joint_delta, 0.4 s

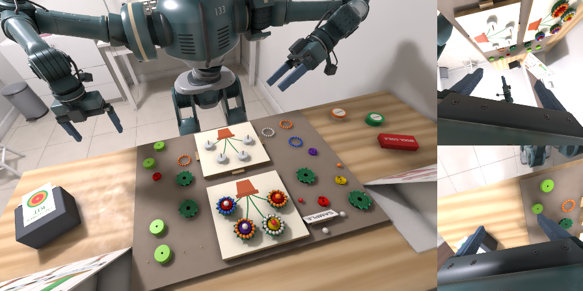R joints -12 110 12 118 -73 80 -149, 356 -382 174, 0 0 -100, 0 100 0, 110. L joints 86 71 -77 118 -51 54 106, 411 143 253, 13 -82 -56, 89 -15 43, 110. Torso joints 367. Base. Camera 875 -102 568, -67 9 -74, 23 97 -9

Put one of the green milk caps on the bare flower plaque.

R502505494501502494499500 L481428537449331731445500 T501 B500500500
